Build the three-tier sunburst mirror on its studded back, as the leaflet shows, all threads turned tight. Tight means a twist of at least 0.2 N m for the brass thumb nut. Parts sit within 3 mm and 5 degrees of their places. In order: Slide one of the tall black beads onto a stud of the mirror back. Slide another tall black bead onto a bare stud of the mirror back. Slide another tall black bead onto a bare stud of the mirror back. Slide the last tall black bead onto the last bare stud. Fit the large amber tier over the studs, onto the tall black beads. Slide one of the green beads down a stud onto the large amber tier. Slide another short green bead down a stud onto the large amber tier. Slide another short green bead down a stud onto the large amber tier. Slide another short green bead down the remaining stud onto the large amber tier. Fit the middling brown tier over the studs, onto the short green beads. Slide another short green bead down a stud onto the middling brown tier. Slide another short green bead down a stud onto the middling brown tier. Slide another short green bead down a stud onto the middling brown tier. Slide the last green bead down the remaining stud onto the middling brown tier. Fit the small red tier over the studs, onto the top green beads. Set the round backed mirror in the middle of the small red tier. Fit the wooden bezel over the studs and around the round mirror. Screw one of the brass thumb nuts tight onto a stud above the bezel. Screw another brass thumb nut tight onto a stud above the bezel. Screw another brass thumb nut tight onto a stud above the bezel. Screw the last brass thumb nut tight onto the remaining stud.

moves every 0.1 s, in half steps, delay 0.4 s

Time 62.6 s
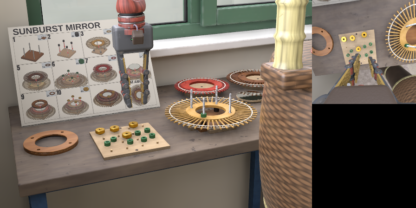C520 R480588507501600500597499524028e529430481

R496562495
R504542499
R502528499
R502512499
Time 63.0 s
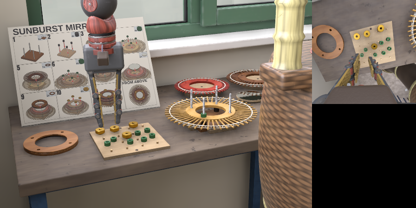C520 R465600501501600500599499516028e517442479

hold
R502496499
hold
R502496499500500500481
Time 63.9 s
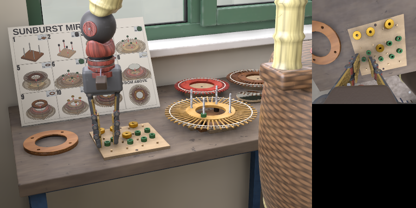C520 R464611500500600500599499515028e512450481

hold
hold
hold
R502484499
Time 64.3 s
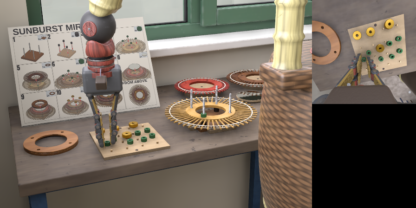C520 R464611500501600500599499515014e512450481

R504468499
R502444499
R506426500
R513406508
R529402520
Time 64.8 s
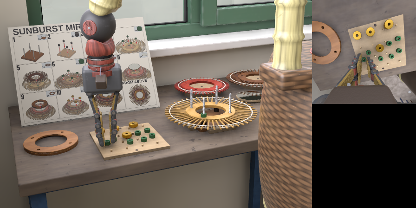C520 R463610500500600500599500515014e513450481

R553418540
R572444555
R584470566
R587486571
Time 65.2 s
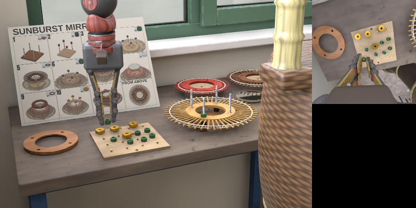C520 R465594501500600501599500515013e519439479

R591496570
R591498570
R591498570
R591498570
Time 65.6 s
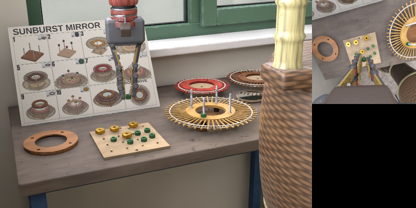C520 R479584513499600500599501515013e531429482

R591498570
R589498570
R586502567
R576508560
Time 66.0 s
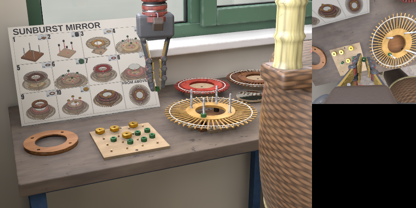C520 R498584528500600500599500515013e540426491

R552520538
R524528517
R508520504
R502506499
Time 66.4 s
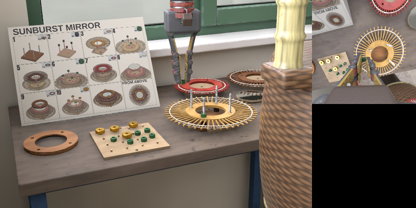C520 R515584542500600500599501515013e550426499

hold
hold
hold
hold
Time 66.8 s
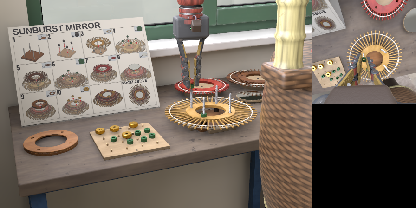C520 R520589546501600500599499515013e552429504

R502502499
R502508499
R504512499
R502514499
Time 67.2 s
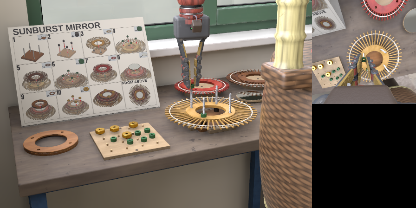C520 R520589546500600500599500515013e552429504

R502526499
R502540499
R504548499
R502544499501500502500
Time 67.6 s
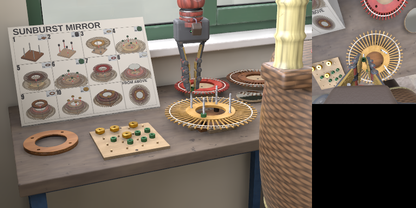C520 R520591546500600500599499515013e551430505

R501532497
R501520497
hold
hold
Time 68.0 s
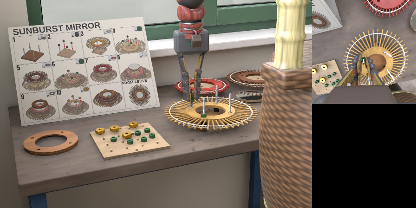C520 R520600547501600500599499515013e548436509

R504500499500500500515
hold
R503500497500502500500
hold
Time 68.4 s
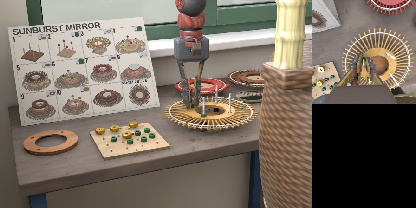C520 R520604547500600500599500515013e547440511

R502498499500500500500
hold
hold
R503496497
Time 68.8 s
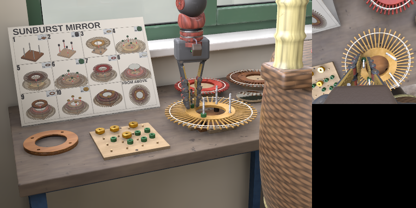C520 R520605546500600500599500514018e547440511

R503494497
R501486497
R502474499
R502452499
R501432497
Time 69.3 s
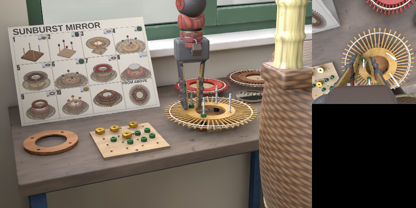C520 R520605547500600500599500514028e547440511

R491422486500504500500
R480430471500510500500
R463458449500526500500
R449486432498544501500
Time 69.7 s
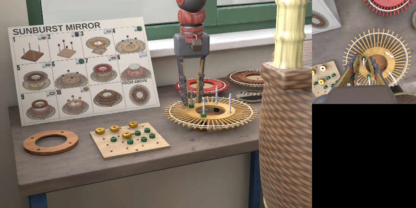C520 R520600546500600500599500514028e548436509

R443502426498560501500
R442504424498570501500
R444504423498574501500
R446508423499574503500
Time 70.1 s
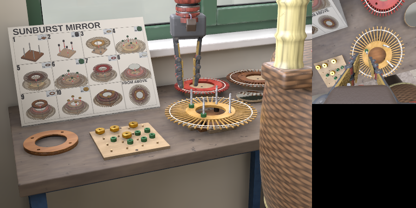C520 R516587541500600501600500506028e550427500

R448524428499572503500
R452542435499568503500
R464564453498552501500
R478576469499534503500
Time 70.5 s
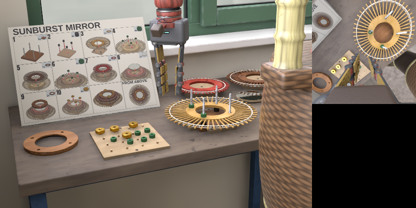C520 R503588526501600501592500460028e542427492

R491570484499518503500
R500556494
R502538499
R502526499
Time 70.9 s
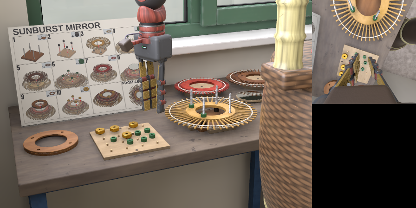C520 R493596512501600500564500423028e532433487

R501512497
hold
hold
hold
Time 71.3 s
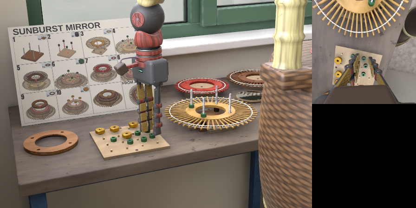C520 R492609511501600500558499418028e526443490

R502496499500500500481
hold
hold
hold
hold
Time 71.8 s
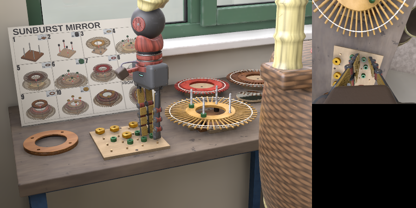C520 R492611510500600500558500418028e525444490

hold
hold
hold
hold
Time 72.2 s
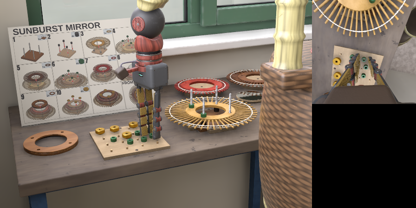C520 R492611511500600500558500418024e525444490

R504498499501500502496
R504490499501500502504
R504478499
R502458499
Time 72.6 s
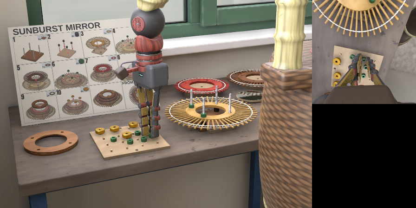C520 R492611511500600500558500418013e525444490

R502440499
R509420501
R521404508499500498500
R543408518
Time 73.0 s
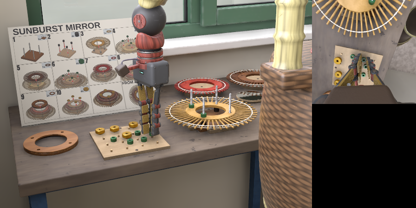C520 R492609511499600500558500418013e526443490

R570428528
R590456539
R600478544
R604492543
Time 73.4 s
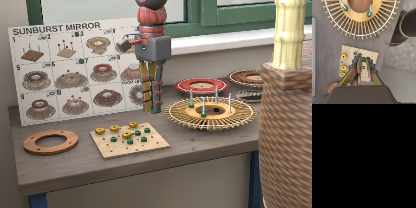C520 R494592512499600500558501419013e534431486

R604498543
R604498543
R606500542
R603502541
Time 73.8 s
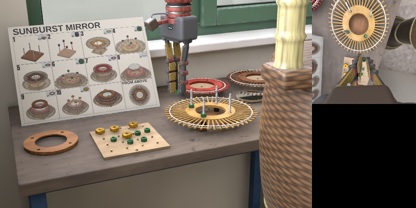C520 R512584520499600499558500418013e548422488

R596506539
R575514531
R543524518
R516524505
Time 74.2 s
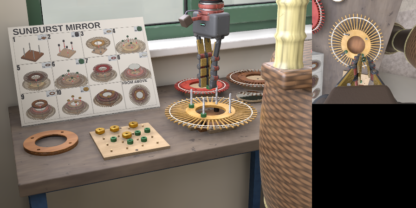C520 R533584529499600499558500418013e559420493

R504514499
hold
hold
hold
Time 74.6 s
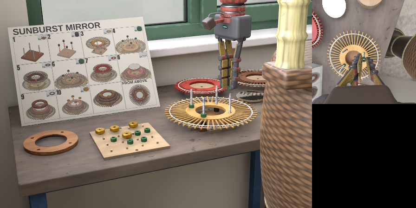C520 R545587534499600499558500418013e566422499

hold
R502502499
R502508499
R502512499
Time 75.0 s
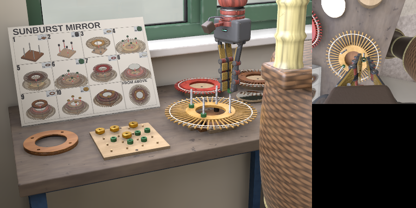C520 R546589534500600500558500418013e565423500

R502516499
R502528499
R504540499
R503546497
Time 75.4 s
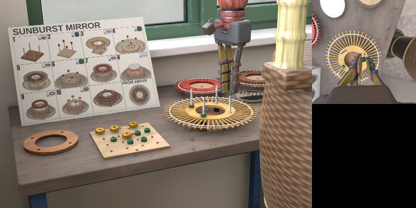C520 R546591534500600500558500418013e565424501

R502542499
R502532499
R503520497
hold
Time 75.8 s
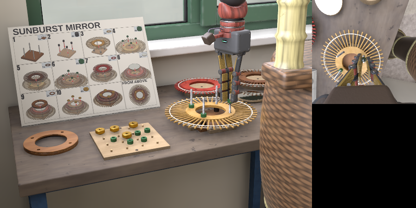C520 R546598534500600499558499418013e562428505

hold
R501500497
hold
hold
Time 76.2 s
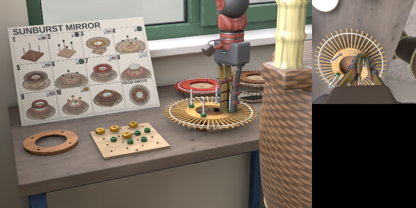C520 R546604535500600500558500418013e560434509

R502498499
hold
hold
hold
hold
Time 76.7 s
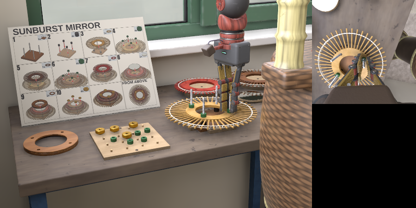C520 R546604535500600500558500418013e560434509

hold
hold
hold
R501498497500500500515
R503500497
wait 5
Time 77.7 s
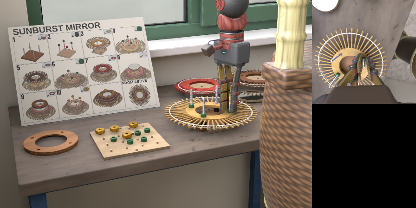C520 R546604535500600500558500418013e560434509

hold
R502488499
R502476499
R502454499
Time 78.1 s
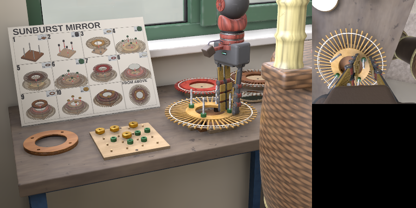C520 R546605534500600500558500418028e560435509

R499436498
R490424495
R472426492
R440452483500502500500
R411482478500504500500
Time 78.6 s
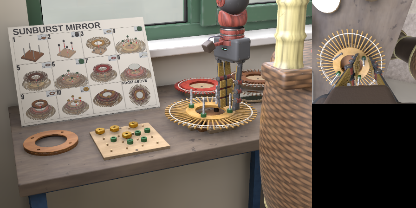C520 R546600535500600500558500418028e561431507

R397502472498504501500
R393502473498504501500
R397502472499506503500
R399500471499506503500
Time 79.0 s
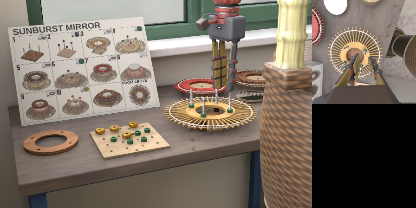C520 R539587533500600501557501418028e562421497

R399504471499506503500
R397510474501506502500
R406528475501506502500
R420546479499506503500
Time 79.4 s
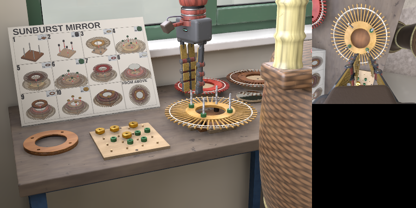C520 R518588528501600500555500416028e550424494

R445566484
R465576490
R487570493
R497552497
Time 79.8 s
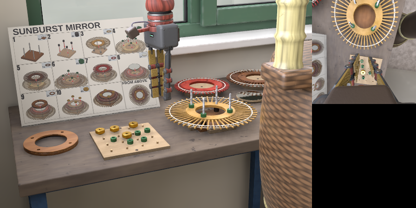C520 R497590522501600501551500414028e538429491

R501536497
R502524499
R502512499
hold
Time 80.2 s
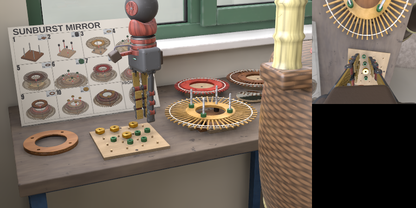C520 R488605520501600500550499413028e527441494

hold
hold
R504498499500502500481
hold
